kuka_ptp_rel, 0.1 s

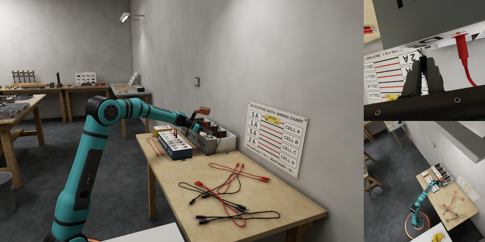R joints -20 18 92 -77 47 97, 953 150 144, 78 -48 -40, 52 85 0, 11. Camera 76 -890 619, 51 81 -28, 85 -53 1

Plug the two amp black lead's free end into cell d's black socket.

PTP_REL {A1 0.00, A2 0.03, A3 0.11, A4 -0.12, A5 -0.03, A6 0.18}
GRIP(0.3)
